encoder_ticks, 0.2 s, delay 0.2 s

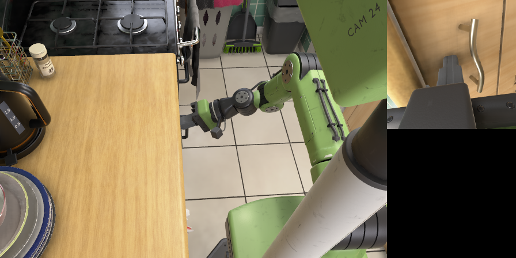R joints 1 78 9 87 -56 8 12, 434 286 86, 0 90 -44, 0 -44 -90, 0. Torso joints 203. Camera -172 302 906, 58 -7 -81, -8 -100 3
2065,2936,2145,3042,1410,2139,2189,0,203

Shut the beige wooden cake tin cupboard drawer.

2071,2936,2147,3041,1404,2146,2190,16,203
